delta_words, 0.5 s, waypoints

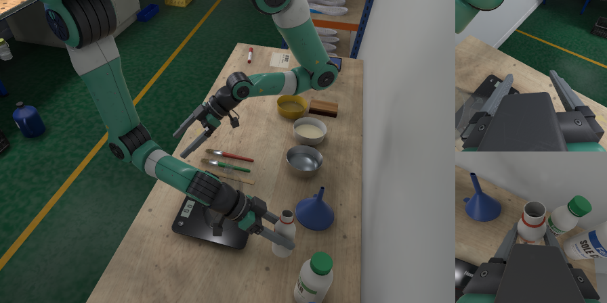R 144 711 428, 80 58 -14, 0 -22 -98, 49. L -139 674 712, -70 67 -25, -33 0 94, 80. Base. Camera 837, 0 70 71, 100 0 0

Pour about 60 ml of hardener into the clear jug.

R left 90 up 60 away 22 tipnear 24 cw 2 tipleft 2 close 8 L right 0 tipaway 0 B500500500
